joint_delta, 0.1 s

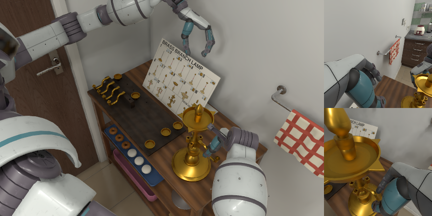R joints 53 63 -48 107 80 -61 26, 607 -263 195, -33 32 -89, 92 30 -24, 11, tips 21 36 153, 23 80 155, 9 54 93. L joints 86 30 -55 82 92 -74 9, 771 -1 446, -31 -32 -90, -72 70 0, 42, tips 22 -27 153, 34 -90 155, 9 -89 154. Torso joints 537. Base. Camera 61 -608 1117, 44 51 -74, 76 -65 0

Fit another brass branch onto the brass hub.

R507501503498507491498501t500499500i500500500m500500500 L500500500500500500500499t500500500i500500500m500499500
